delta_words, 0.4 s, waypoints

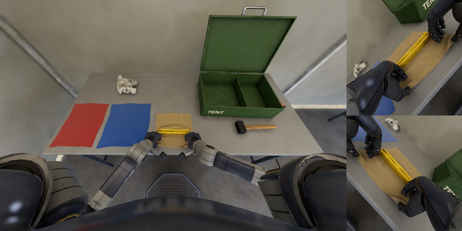R 93 689 242, -3 100 6, -27 -7 96, 24, tips 15 29 124, 21 69 126, 4 68 126, -13 68 121, -28 70 110. L -97 689 246, 2 100 6, -29 7 -96, 23, tips 15 -30 123, 21 -68 126, 4 -68 126, -13 -67 122, -27 -70 109. Base. Head 0 57. Camera 705, 0 84 54, 100 0 0

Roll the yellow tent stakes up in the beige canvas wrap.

R right 0 tipaway 0 open 11t499488502i500499500m500500500r500500500l500500500 L away 1 tipaway 0 open 11t500512502i500500500m500500500r500500500l500500500 B500500500 E501500
